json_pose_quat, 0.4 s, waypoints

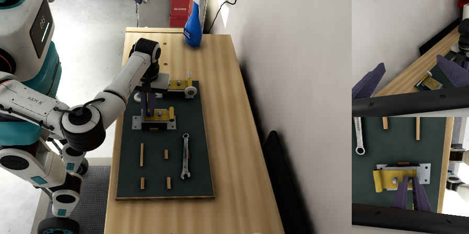R 460 -130 959, 0 0 -100, -98 18 0, 12. L 476 154 1256, 76 -55 -34, -62 -77 -15, 128. Base. Camera 466 -831 1747, 8 65 -76, 100 -6 5
{"right": {"position": [0.460, -0.130, 0.959], "rotation": [0.001, -0.638, 0.770, 0.001], "gripper": 0.012}, "left": {"position": [0.476, 0.154, 1.256], "rotation": [0.133, 0.756, -0.312, 0.560], "gripper": 0.128}, "base": [0.000, 0.000, 0.000]}

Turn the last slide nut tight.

{"right": {"position": [0.460, -0.130, 0.958], "rotation": [0.001, -0.720, 0.694, 0.001], "gripper": 0.027}}
